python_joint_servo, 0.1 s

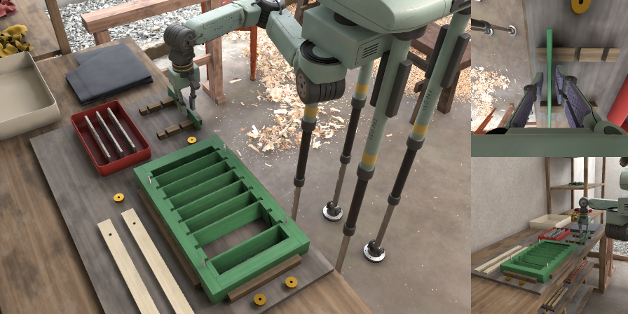R joints 108 96 -79 121 -79 96 -73, 502 -293 70, -1 0 -100, 100 -4 -1, 22. Torso joints 587. Base. Camera 1007 747 981, -39 -59 -71, -83 56 0
arm.servo_j([1.882, 1.683, -1.380, 2.118, -1.374, 1.683, -1.275])
arm.gripper.move(0.022)
torso.move(0.587)
base.move(0.000, 0.000, 0.000)

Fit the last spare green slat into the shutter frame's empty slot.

arm.servo_j([1.884, 1.670, -1.401, 2.127, -1.396, 1.669, -1.273])
